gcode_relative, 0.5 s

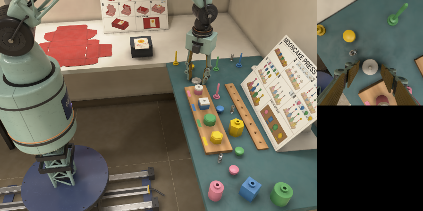R 752 105 828, 0 0 -100, 79 -61 0, 68. Base. Camera 417 -946 1627, 10 73 -67, 99 -14 0

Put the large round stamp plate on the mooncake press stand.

G91 G1 X0.2 Y0.0 Z-1.9 A0.0 B0.0 C0.0 S39.4
